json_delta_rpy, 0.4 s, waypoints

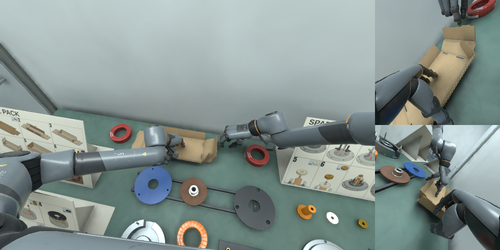R 530 -126 73, 1 20 -98, 6 98 20, 10, tips 17 27 123, 25 64 124, 6 44 75, -13 40 66. L 492 107 23, -15 7 -99, -88 44 16, 72, tips 17 13 122, 29 -108 123, 6 -44 75, -13 -40 67. Base. Head 6 52. Camera 120 8 717, 61 6 -79, 10 -99 0

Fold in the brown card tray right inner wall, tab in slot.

{"right": {"position": {"x": 2.9, "y": 8.4, "z": -21.9}, "rotation": {"roll": 3.3, "pitch": -0.2, "yaw": 0.1}, "grip": 0.12, "thumb": {"thumb_x": -0.9, "thumb_y": -0.5, "thumb_z": 0.1}, "index": {"index_x": 0.0, "index_y": 1.8, "index_z": 0.2}, "middle": {"middle_x": 0.0, "middle_y": 0.0, "middle_z": 0.4}, "ring": {"ring_x": -0.1, "ring_y": -0.2, "ring_z": 0.2}}, "left": {"position": {"x": -0.2, "y": 1.8, "z": -9.7}, "rotation": {"roll": 1.4, "pitch": 2.0, "yaw": 0.1}, "grip": 0.76, "thumb": {"thumb_x": 0.5, "thumb_y": 0.3, "thumb_z": -0.6}, "index": {"index_x": 0.7, "index_y": -6.5, "index_z": -4.1}, "middle": {"middle_x": 0.0, "middle_y": 0.0, "middle_z": -0.1}, "ring": {"ring_x": 0.1, "ring_y": 0.0, "ring_z": -0.1}}, "head": {"pan": -0.1, "tilt": -0.1}}
